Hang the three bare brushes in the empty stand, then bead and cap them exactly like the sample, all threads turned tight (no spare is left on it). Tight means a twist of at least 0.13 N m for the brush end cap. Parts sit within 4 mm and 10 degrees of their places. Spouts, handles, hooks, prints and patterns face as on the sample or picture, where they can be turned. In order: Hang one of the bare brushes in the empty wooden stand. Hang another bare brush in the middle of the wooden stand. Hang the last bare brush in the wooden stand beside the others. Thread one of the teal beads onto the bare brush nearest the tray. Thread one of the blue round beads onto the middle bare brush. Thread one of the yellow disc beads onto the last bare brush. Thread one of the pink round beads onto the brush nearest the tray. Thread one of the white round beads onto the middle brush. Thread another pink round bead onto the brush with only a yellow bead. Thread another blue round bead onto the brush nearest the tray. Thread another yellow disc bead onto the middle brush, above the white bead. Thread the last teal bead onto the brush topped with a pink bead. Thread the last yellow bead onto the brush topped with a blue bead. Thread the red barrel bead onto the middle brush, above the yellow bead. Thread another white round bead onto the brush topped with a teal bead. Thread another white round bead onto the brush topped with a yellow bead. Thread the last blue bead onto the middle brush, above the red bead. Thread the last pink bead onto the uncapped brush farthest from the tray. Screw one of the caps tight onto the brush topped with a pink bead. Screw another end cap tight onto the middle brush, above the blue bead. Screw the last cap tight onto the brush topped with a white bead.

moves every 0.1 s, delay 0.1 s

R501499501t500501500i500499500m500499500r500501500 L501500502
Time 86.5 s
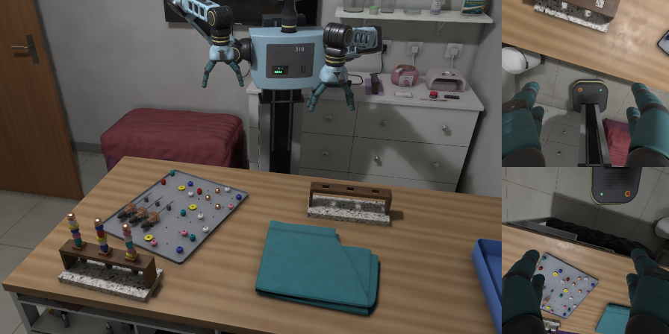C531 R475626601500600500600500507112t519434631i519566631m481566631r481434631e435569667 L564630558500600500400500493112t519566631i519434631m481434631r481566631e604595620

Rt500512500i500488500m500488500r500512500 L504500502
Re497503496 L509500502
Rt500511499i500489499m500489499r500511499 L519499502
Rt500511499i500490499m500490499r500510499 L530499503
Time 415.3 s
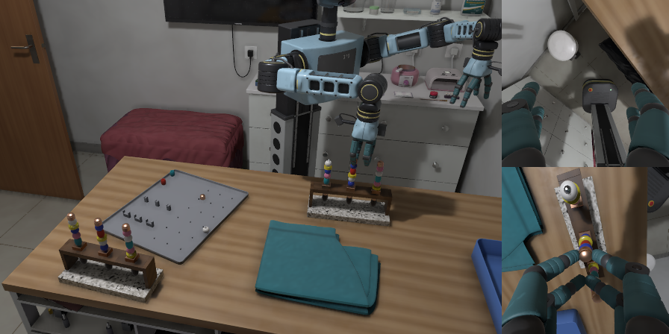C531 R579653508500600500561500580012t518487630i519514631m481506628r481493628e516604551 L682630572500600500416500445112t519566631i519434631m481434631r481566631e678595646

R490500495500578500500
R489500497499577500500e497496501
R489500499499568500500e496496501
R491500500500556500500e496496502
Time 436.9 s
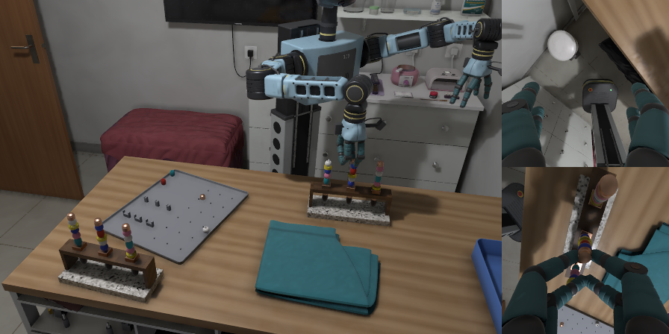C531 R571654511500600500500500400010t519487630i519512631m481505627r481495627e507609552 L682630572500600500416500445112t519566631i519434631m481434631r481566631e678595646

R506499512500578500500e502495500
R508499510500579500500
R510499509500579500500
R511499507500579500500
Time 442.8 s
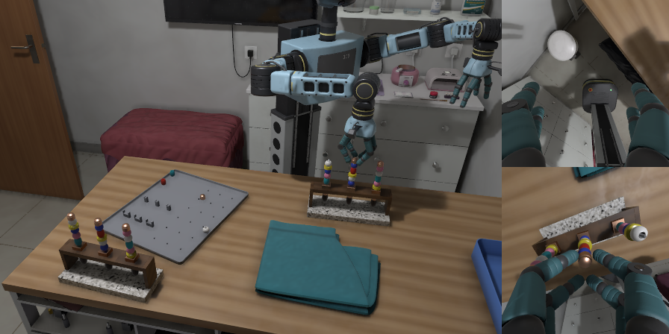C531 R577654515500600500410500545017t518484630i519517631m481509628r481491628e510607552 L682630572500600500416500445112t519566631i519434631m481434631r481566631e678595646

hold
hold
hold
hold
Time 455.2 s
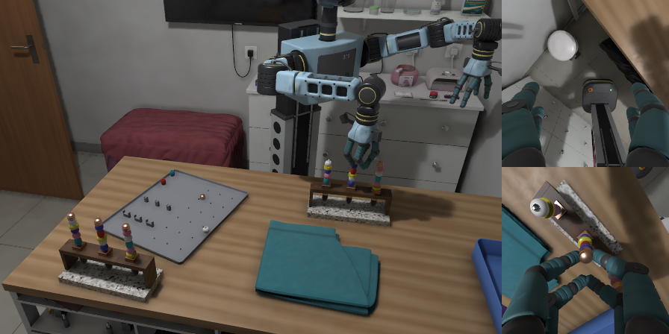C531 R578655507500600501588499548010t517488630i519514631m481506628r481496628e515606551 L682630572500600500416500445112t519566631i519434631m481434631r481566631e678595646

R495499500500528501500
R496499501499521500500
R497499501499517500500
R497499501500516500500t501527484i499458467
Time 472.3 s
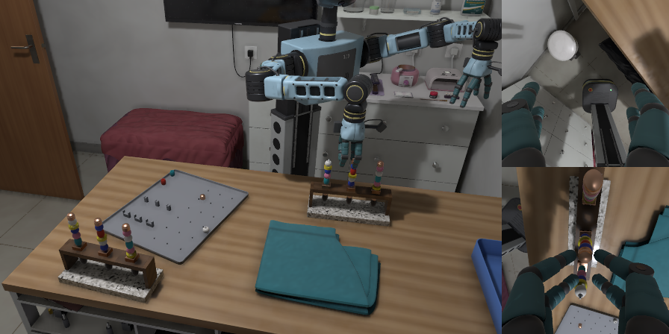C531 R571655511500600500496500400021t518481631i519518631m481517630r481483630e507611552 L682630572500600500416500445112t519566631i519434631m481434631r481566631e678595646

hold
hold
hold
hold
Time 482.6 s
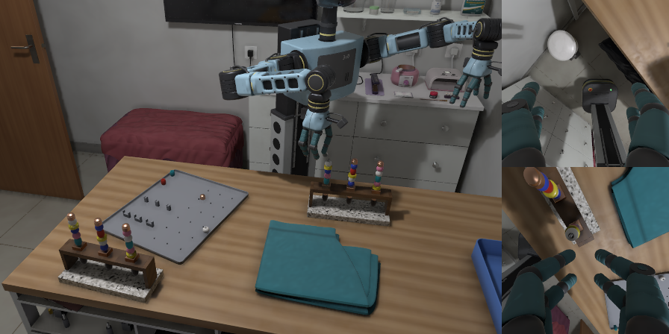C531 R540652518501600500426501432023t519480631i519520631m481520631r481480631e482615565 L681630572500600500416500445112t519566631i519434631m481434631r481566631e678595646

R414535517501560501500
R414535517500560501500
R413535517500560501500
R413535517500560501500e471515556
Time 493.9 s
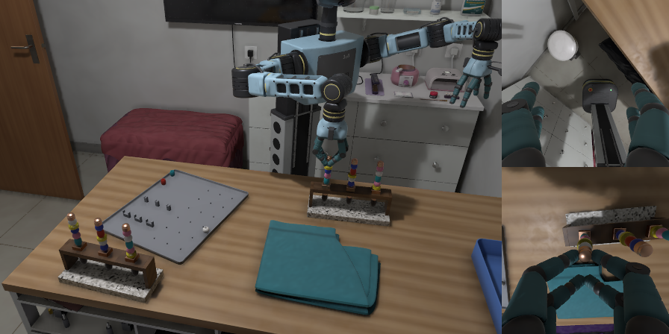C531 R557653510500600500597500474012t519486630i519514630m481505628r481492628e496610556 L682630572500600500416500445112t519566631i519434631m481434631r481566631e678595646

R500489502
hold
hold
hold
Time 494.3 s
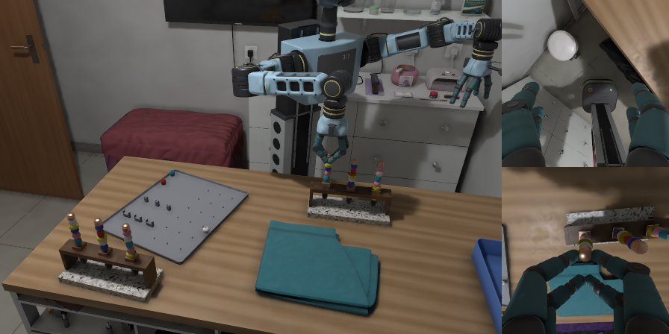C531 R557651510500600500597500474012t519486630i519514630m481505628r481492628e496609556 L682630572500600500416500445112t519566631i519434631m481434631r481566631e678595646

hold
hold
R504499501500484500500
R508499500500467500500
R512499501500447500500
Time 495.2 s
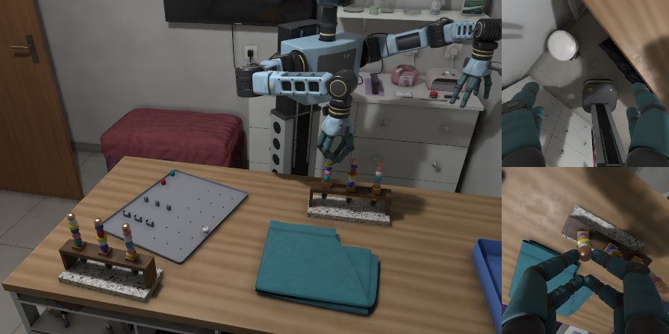C531 R561651510500600500592500538012t519486630i519514630m481505628r481492628e500608555 L682630572500600500416500445112t519566631i519434631m481434631r481566631e678595646

R511499515500420500500
R507499517500420500500
R504499518500420500500
R500499519500420500500
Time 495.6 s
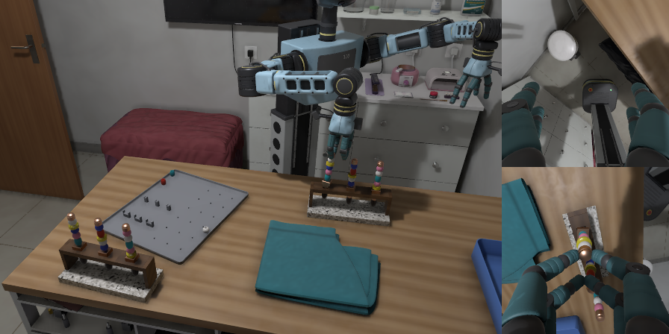C531 R565651515500600500521500598012t519486630i519514630m481505628r481492628e500609555 L682630572500600500416500445112t519566631i519434631m481434631r481566631e678595646

R497499519501420500500
R493499517501420500500e491501504
R489500515501420500500
R487500513501420500500
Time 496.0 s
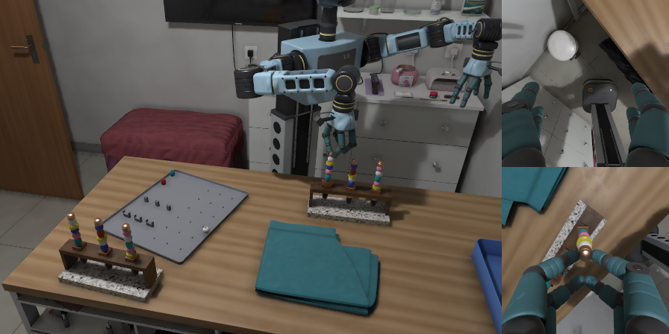C531 R564650519500600500448500586012t519486630i519514630m481505628r481492628e498610555 L682630572500600500416500445112t519566631i519434631m481434631r481566631e678595646

R485500510500419500500
R483500506500419500500
R482499502500419500500
R483499499500419500500
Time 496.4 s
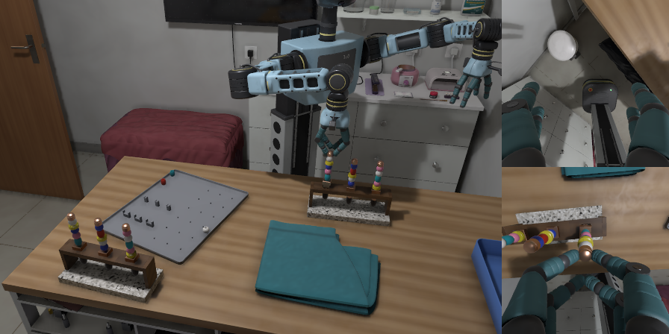C531 R559651522500600500400500505012t519486630i519514630m481505628r481492628e492612558 L682630572500600500416500445112t519566631i519434631m481434631r481566631e678595646

R484499496500420500500e493501504
R486499492500420500500
R488499489500420500500
R491500487500419500500
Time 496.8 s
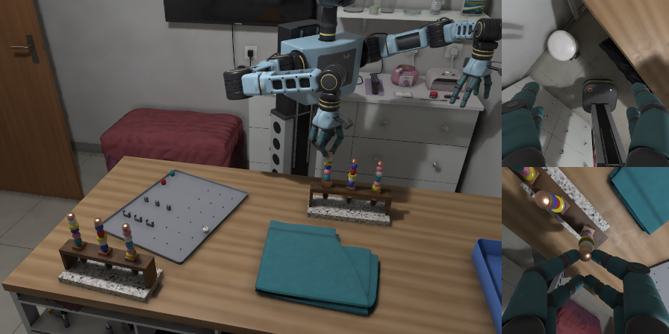C531 R554651521500600500431500428012t519486630i519514630m481505628r481492628e490612559 L682630572500600500416500445112t519566631i519434631m481434631r481566631e678595646

R494500485500419500500
R498500485500419500500
R501499485500421500500e512497493
R504499487500430500500
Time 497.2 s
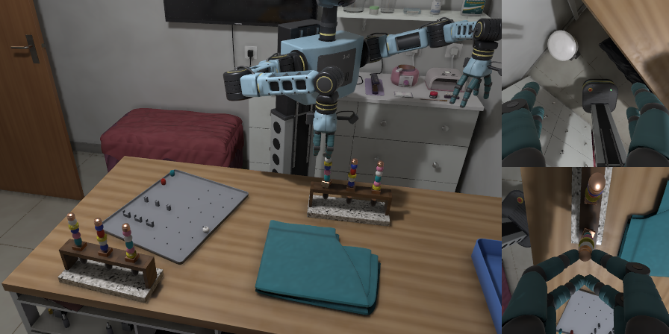C531 R552651516500600500511500401012t519486630i519514630m481505628r481492628e491613558 L682630572500600500416500445112t519566631i519434631m481434631r481566631e678595646

R504498490500443500500
R503499494500463500500
R502499498500480500500
hold
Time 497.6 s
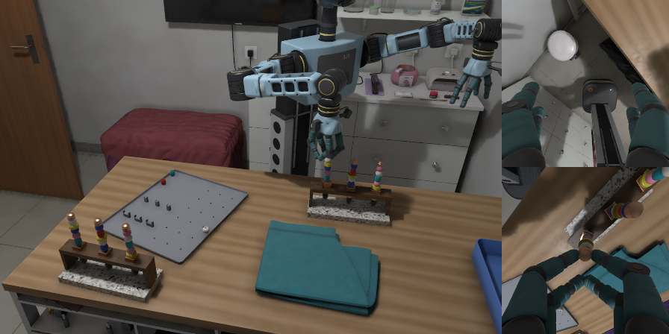C531 R553651512500600500564500423012t519486630i519514630m481505628r481492628e494612557 L682630572500600500416500445112t519566631i519434631m481434631r481566631e678595646

R500499501499497500500
hold
hold
R500502500
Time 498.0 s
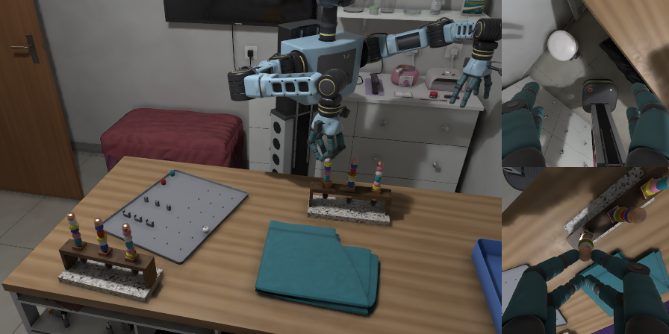C531 R553651512500600500567500426012t519486630i519514630m481505628r481492628e493612557 L682630572500600500416500445112t519566631i519434631m481434631r481566631e678595646

R500505499
R500507499
R500509499
R500510499
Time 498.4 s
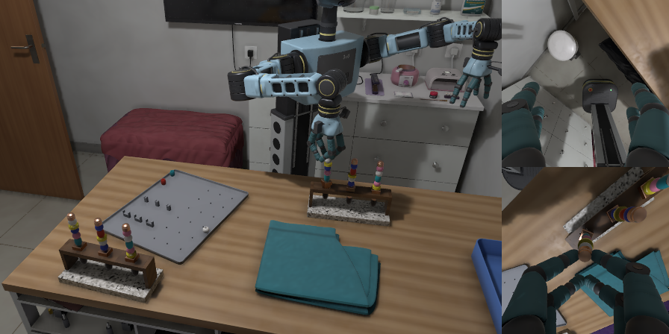C531 R553651512501600500567499426012t519486630i519514630m481505628r481492628e494613557 L682630572500600500416500445112t519566631i519434631m481434631r481566631e678595646

R500510500500501501500
R499508501500507501500
R498505503500515500500
R497502506500527500500
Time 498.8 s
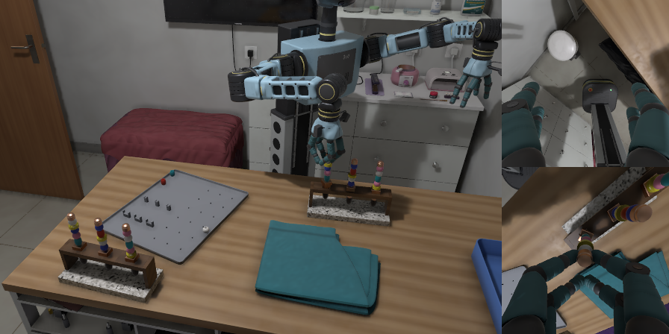C531 R553654511500600500565500424010t519487630i519513630m481505628r481492628e493613557 L682630572500600500416500445112t519566631i519434631m481434631r481566631e678595646

R497502508500539500500i500490497
R497502510500554500500
R498502512500566501500e494498504
R499501514500574501500
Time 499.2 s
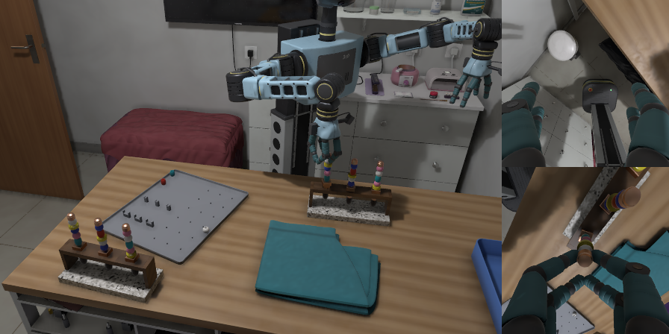C531 R553654513501600500535500406011t519487630i519513630m481505628r481492628e492614558 L682630572500600500416500445112t519566631i519434631m481434631r481566631e678595646

R501499515500577500500
R504498515500578500500
R507499514500578500500
R510499512500579500500
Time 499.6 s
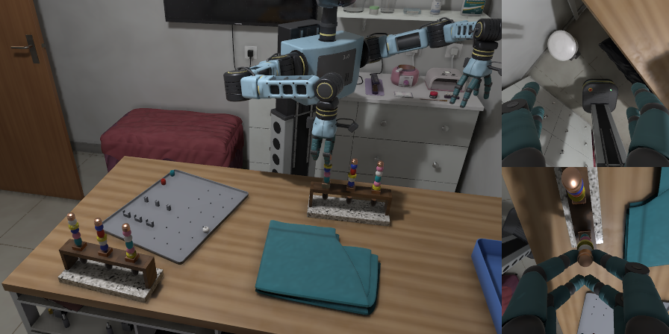C531 R553655517500600500448500415011t519487630i519514630m481505628r481492628e490613559 L682630572500600500416500445112t519566631i519434631m481434631r481566631e678595646

R512499510500579500500
R514499507500579500500e509496495
R514499504500579500500e510493495
R514499501500579500500
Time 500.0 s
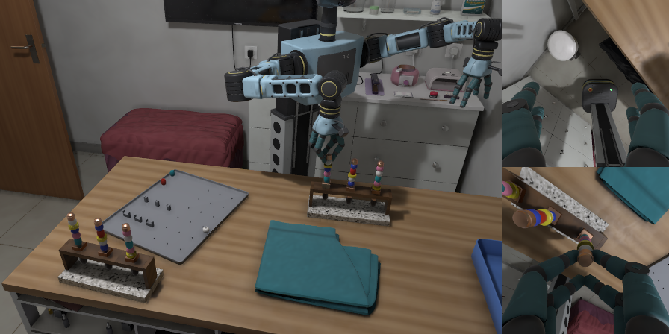C531 R556655520500600500404500472011t519487630i519514630m481505628r481492628e491613558 L682630572500600500416500445112t519566631i519434631m481434631r481566631e678595646

R514499498500579500500
R512499495499578500500
R511499493499578500500
R509499491499579500500
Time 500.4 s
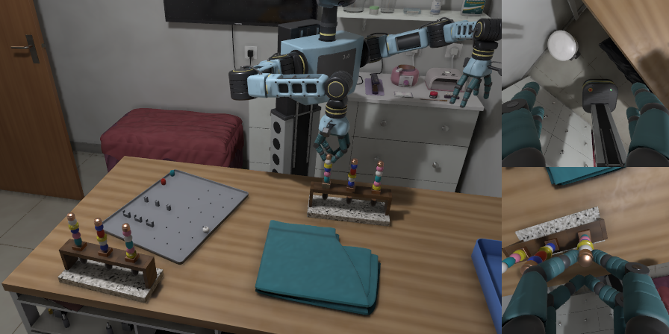C531 R561655519500600500421500562011t519487630i519514630m481505628r481492628e495611556 L682630572500600500416500445112t519566631i519434631m481434631r481566631e678595646

R507499489500579500500
R504499488500579500500e512495495
R501499488500579500500
R497499488500579500500
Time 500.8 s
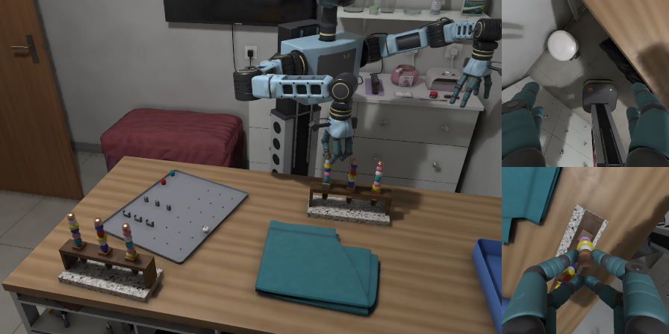C531 R563655515500600500484500599011t519487630i519514630m481505628r481492628e498611555 L682630572500600500416500445112t519566631i519434631m481434631r481566631e678595646

R494499489499579500500
R492499490499579500500
R490499492500578501500
R488499494500578500500
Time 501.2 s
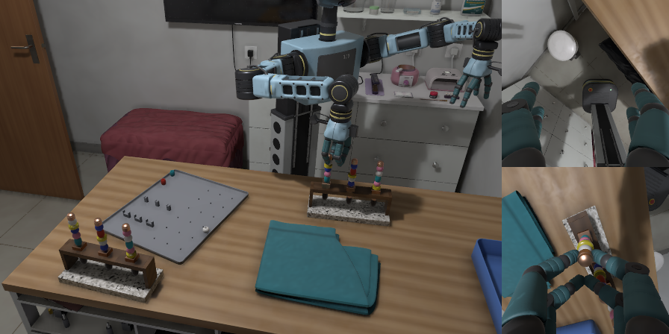C531 R561655511500600500571500570011t519487630i519514630m481505628r481492628e499611555 L682630572500600500416500445112t519566631i519434631m481434631r481566631e678595646

R487499496500577500500e496498502
R488499499500568500500e496497502
R490499501500556500500
R493499502500537500500
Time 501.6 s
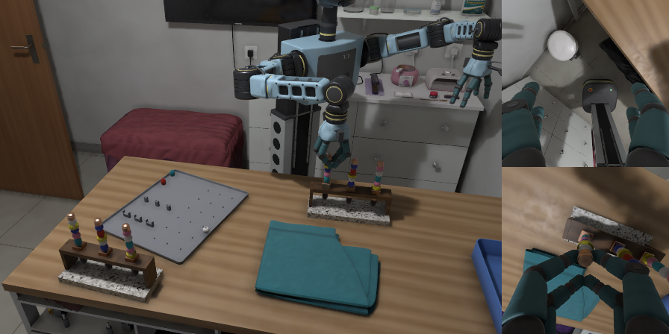C531 R558655509500600500600500507011t519487630i519514630m481505628r481492628e497610556 L682630572500600500416500445112t519566631i519434631m481434631r481566631e678595646

hold
hold
hold
hold
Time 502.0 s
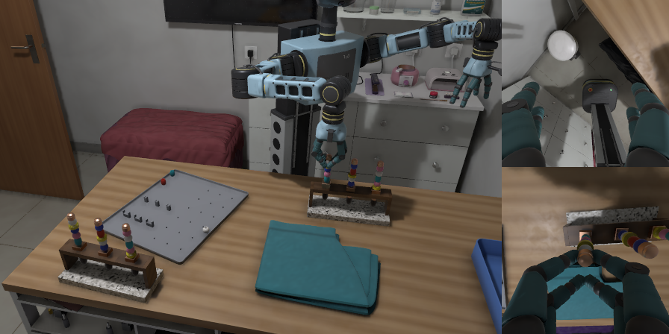C531 R556655509500600500597500475011t519487630i519514630m481505628r481492628e496610556 L682630572500600500416500445112t519566631i519434631m481434631r481566631e678595646

hold
R500493501
R500489502
R501489502
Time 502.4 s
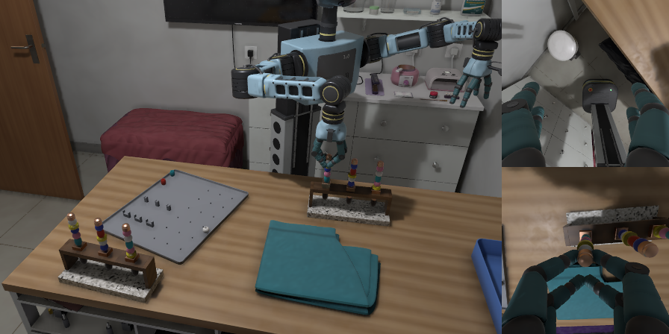C531 R556654509500600500597500475011t519487630i519514630m481505628r481492628e496610556 L682630572500600500416500445112t519566631i519434631m481434631r481566631e678595646

hold
hold
R500498501
Ri499488495
hold
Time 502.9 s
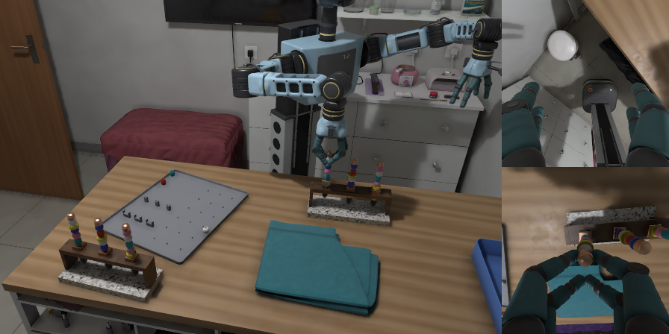C531 R556652509500600500597500475011t519487630i519514630m481505628r481492628e496610556 L682630572500600500416500445112t519566631i519434631m481434631r481566631e678595646

hold
R503499501500485500500
R507499501500468500500
R512499502500448500500
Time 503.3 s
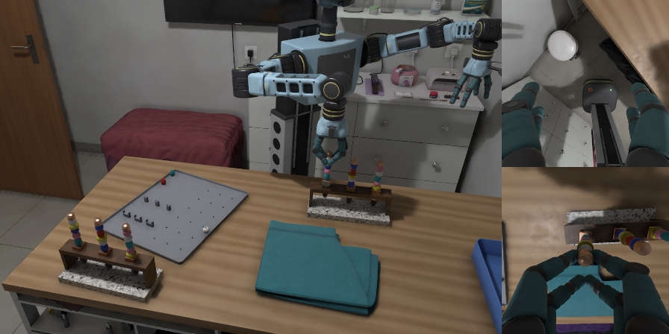C531 R557652509500600500599500487011t519487630i519514630m481505628r481492628e497610556 L682630572500600500416500445112t519566631i519434631m481434631r481566631e678595646

R514499504500435500500
R515499507500426500500
R515498510500422500500e508499497
R513499513500421500500e506498498
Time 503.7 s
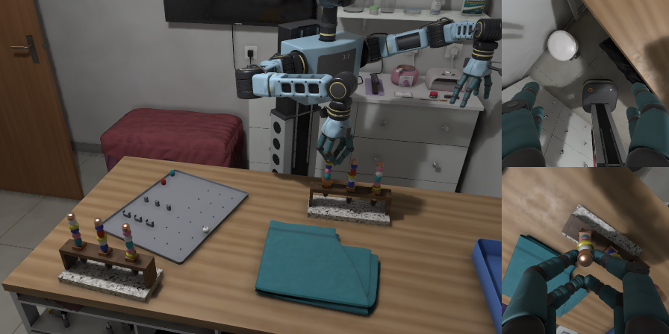C531 R561652510500600500588500548011t519487630i519514630m481505628r481492628e499610555 L682630572500600500416500445112t519566631i519434631m481434631r481566631e678595646

R510499515500420500500e503498499
R507499517500420500500
R503499518500420500500
R500499518500420500500
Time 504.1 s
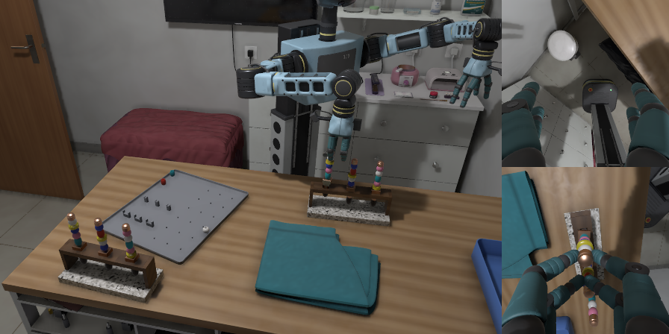C531 R564652515500600500511500599011t519487630i519514630m481505628r481492628e499610555 L682630572500600500416500445112t519566631i519434631m481434631r481566631e678595646

R496499518500420500500
R493499516501420500500
R490499515501420500500e489503505
R487499512501420500500e486502507
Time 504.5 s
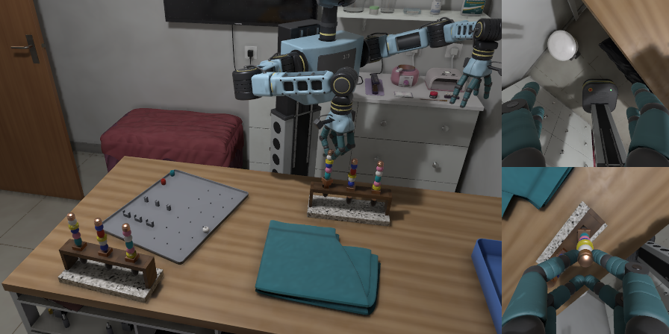C531 R563652519500600500440500580011t519487630i519514630m481505628r481492628e497611556 L682630572500600500416500445112t519566631i519434631m481434631r481566631e678595646

R485499510501420500500e488502506
R483499506500420500500e487502507
R483499502500420500500
R483499498500420500500
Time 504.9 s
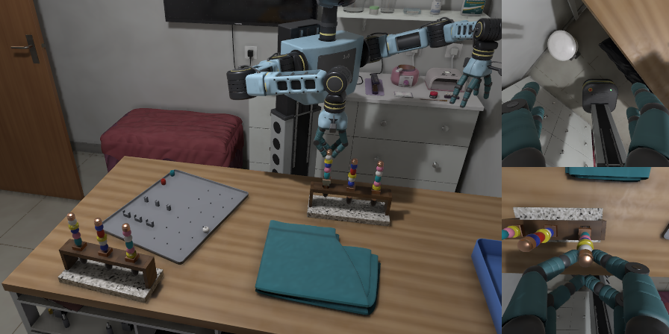C531 R558652522500600500400500506011t519487630i519514630m481505628r481492628e493612558 L682630572500600500416500445112t519566631i519434631m481434631r481566631e678595646

R484499495500420500500
R486499492501420500500
R489499490500420500500
R492499487500420500500
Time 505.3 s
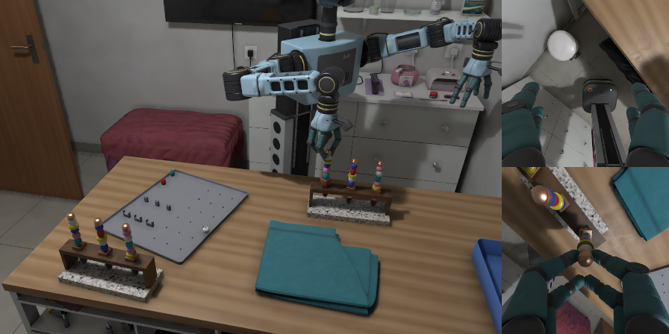C531 R553652519500600500438500421011t519487630i519514630m481505628r481492628e490613559 L682630572500600500416500445112t519566631i519434631m481434631r481566631e678595646

R495499486500420500500e504498498
R498499485500420500500
R501499485500421500500
R504498487500430500500
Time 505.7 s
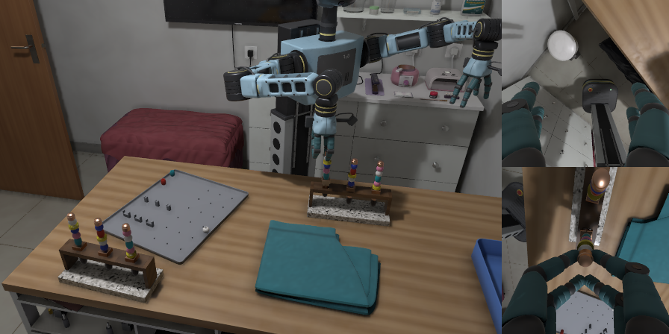C531 R552652515500600500508500400011t519487630i519513630m481505628r481492628e490613559 L682630572500600500416500445112t519566631i519434631m481434631r481566631e678595646

R505499490500443500500
R504499495500462500500
hold
hold
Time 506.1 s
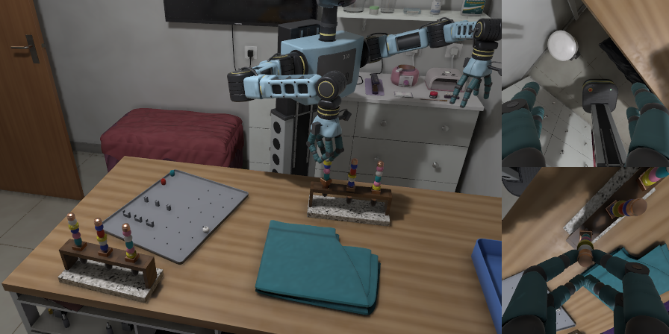C531 R553652511500600500564500423011t519487630i519514630m481505628r481492628e493613557 L682630572500600500416500445112t519566631i519434631m481434631r481566631e678595646

hold
hold
hold
R500501500
R499504499
